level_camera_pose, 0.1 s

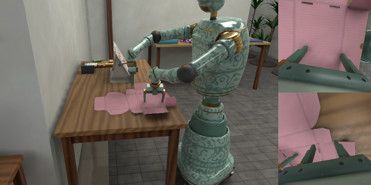R -49 567 1503, 1 99 -12, -14 12 98, 61. L 102 624 1328, -1 96 27, 100 0 3, 109. Base. Camera 641, 0 40 92, 100 -1 0
R488642626501599488486512598061 L525656582499596527600500503109 B500500500

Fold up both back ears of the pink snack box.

L527658579500597525600501499109
